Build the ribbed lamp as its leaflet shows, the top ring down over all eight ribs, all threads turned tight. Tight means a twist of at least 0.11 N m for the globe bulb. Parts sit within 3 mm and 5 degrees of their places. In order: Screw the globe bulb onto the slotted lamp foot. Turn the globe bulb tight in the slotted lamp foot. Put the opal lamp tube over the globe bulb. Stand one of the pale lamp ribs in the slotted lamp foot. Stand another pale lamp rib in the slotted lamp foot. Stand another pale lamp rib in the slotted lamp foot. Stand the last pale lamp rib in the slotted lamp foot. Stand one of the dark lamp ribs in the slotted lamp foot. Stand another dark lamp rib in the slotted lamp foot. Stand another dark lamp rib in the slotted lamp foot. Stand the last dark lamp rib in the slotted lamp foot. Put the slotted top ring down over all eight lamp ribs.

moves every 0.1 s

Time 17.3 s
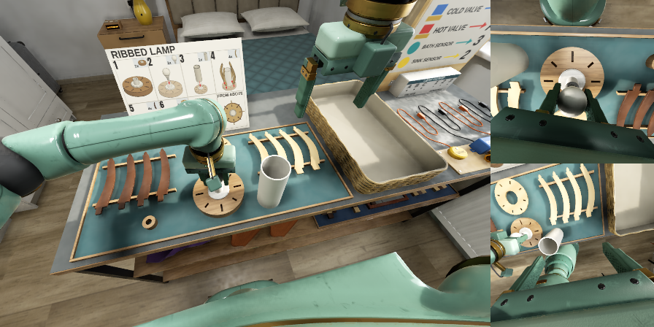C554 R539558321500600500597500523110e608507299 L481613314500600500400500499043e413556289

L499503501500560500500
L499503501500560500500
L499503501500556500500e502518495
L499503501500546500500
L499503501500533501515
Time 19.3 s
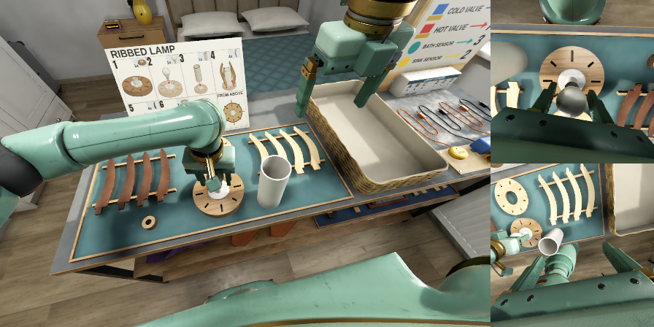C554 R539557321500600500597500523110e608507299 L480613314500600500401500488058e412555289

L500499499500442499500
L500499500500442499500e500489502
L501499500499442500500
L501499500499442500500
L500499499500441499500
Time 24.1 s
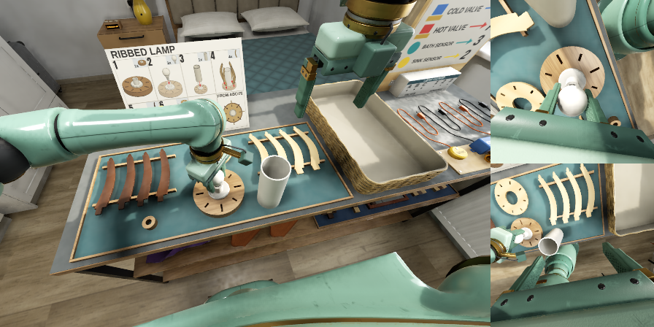C554 R539558321500600500597500523110e608507299 L480613314500600499442499418043e413549290

L500503498501559500500
L500503498501559500500e499519496
L499503499500560500500
L499503499500560500500
L499503499500559500500
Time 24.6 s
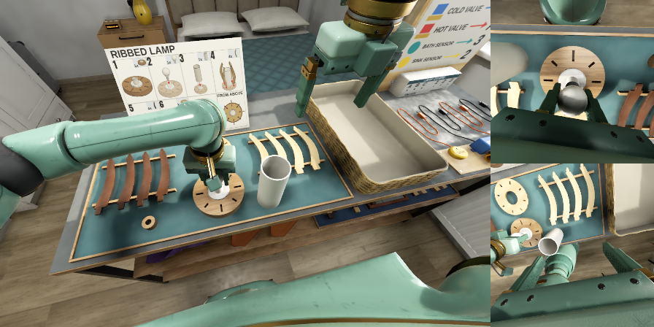C554 R539557321500600500597500523110e608507299 L481613314500600500400500510043e413556289

L498503499500559500500
L498503499500559501500
L498503500501556501500e502518495
L498503500501547500500
L498502500501534500515
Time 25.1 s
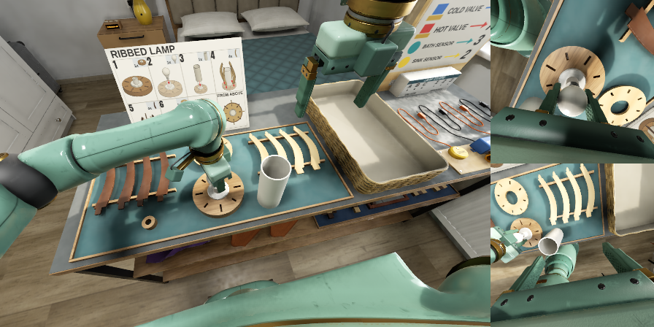C554 R539557321500600500597500523110e608507299 L481613314501600500453501588043e413563287

L498502500500518501500
L499502500
hold
L501500499501500500500
hold
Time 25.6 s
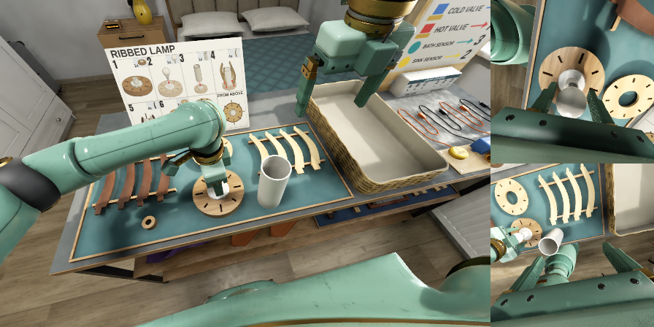C554 R539557321500600500597500523110e608507299 L480614314500600500467500594058e414564286

L500499500500499500500
L500499500500489500500
L500499500500477500500
L500499499500462500500
L500499499500450499500
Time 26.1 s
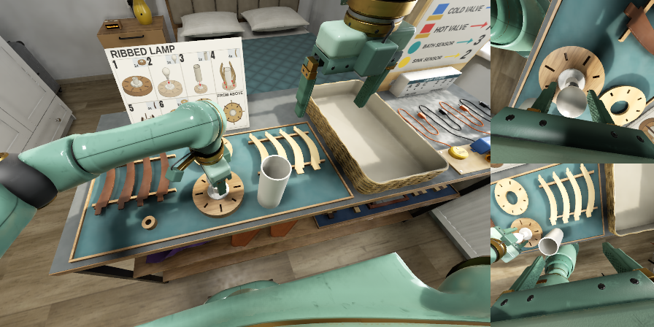C554 R539557321500600500597500523110e608507299 L480614314499600500440500580058e413562287

L500499499500443499500
L500500499500441499500e499489502
L500499499500441500500
L501499499500442500500
L501499499500441499500
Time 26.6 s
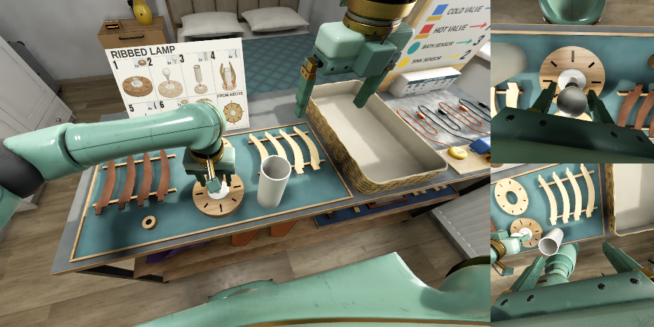C554 R539558321500600500597500523110e608507299 L480614314499600500401500489058e413555289

L501499500500441499500
L500499500499441499500
L500499499499442499500
L500499499500442500500
L500500499500441500500
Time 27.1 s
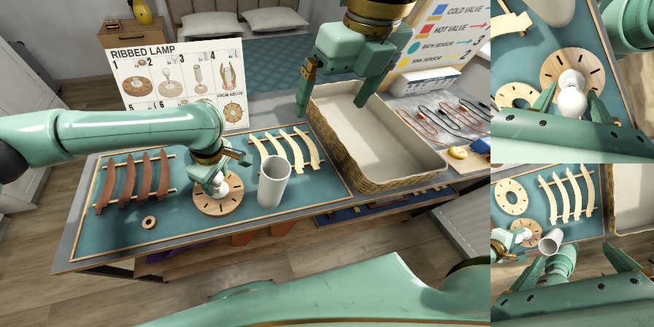C554 R539558321500600500597500523110e608507299 L480614314500600500451500413058e413548290

L501499500499441499500e502489503
L501499500499442499500
L500499500500441500500
L500499499500441500500
L500499499500442499500
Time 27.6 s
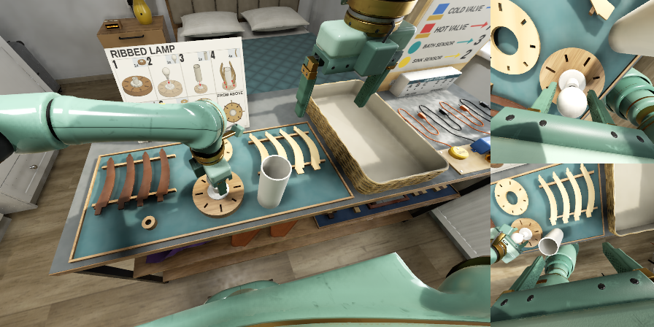C554 R539557321500600500597500523110e608507299 L481613314500600500561500421058e414540292

L500499500499442499500
L500499500499441500500
L500499500500441500500
L500499499500442500500
L500499499500442499500
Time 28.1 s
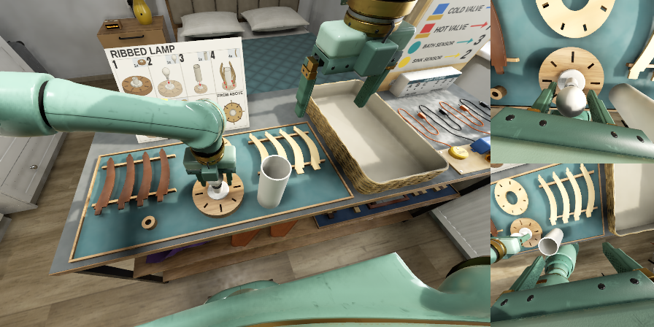C554 R539557321500600500597500523110e608507299 L481613314499600500599501514058e417531292

L500499500500442499500e504487500
L500499500500445499500
L500500499499454500500
L500500499500467500500
L500499500500483500500
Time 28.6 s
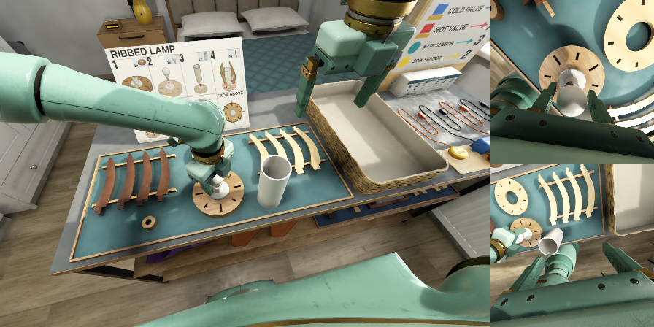C554 R539557321500600500597500523110e608507299 L481613314500600500553500585058e420525293

L499499500500494500500
hold
hold
hold
L500499499500500500479
hold
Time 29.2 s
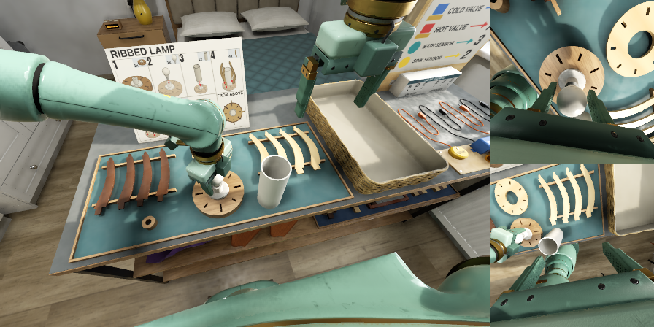C554 R539557321500600500597500523110e608507299 L480613314500600500548500588047e420524292

hold
hold
hold
L500500500500501500492
L500500500500504500500
L500501500500510500500
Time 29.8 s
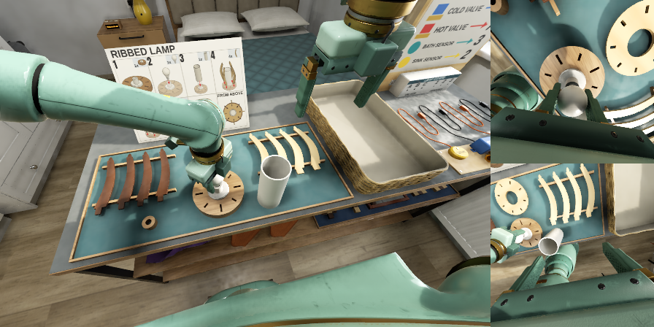C554 R539557321500600500597500523110e608507299 L480613314500600500552500586043e419525292

L500502500500520500500
L500502500500532500500
L501503500500543500500
L501503500500552500500
L501503500500557500500
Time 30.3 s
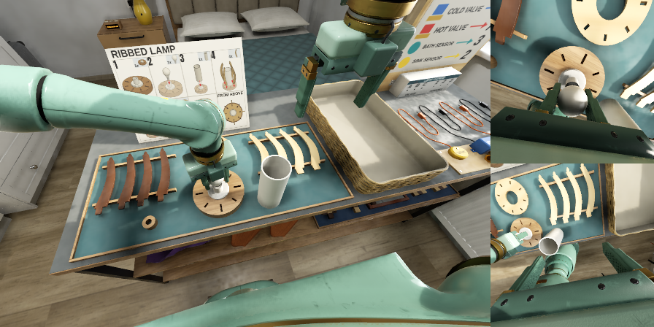C554 R539557321500600500597500523110e608507299 L481613314500600500591500542043e417530293

L501503500500558500500
L501503500501558500500
L501503500501558500500
L501503500500558501500
L501503500500558501500
